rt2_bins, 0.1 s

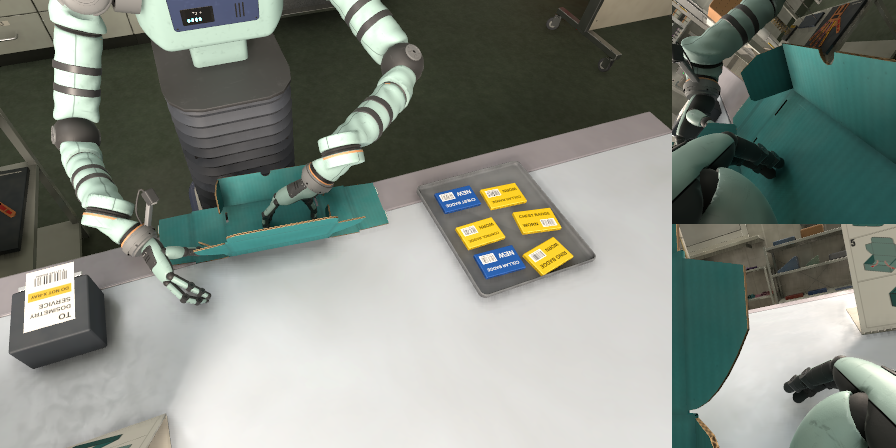R 602 -155 808, 16 84 -52, 98 -19 0, 81, tips 12 -9 104, 18 89 104, 4 90 105. L 520 35 793, 7 -3 -100, 10 100 -2, 81, tips 13 8 103, 18 -89 104, 4 -90 106. Base. Camera 1071 -92 1541, -55 23 -81, 34 94 3

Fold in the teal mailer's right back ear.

0 123 135 131 134 127 131 2 128 128 128 128 128 128 128 128 128 128 128 128 128 128 128 0 128 128 128 128 128 128 128 128 128 128 128 128
